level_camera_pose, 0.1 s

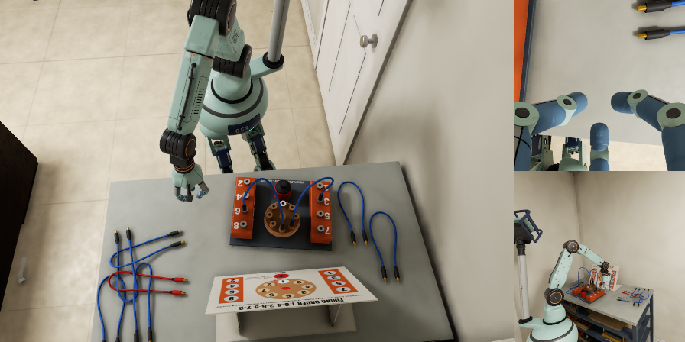R -208 1074 521, 1 99 -10, -95 4 31, 26, tips 0 -21 147, 18 10 147, -18 11 147. Base. Camera 1213, 0 87 49, 100 0 0
R448768380501599490405504531026t500500500i500500500m500500500 B500500500

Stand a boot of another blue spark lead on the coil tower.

R442771370500600493417504556026
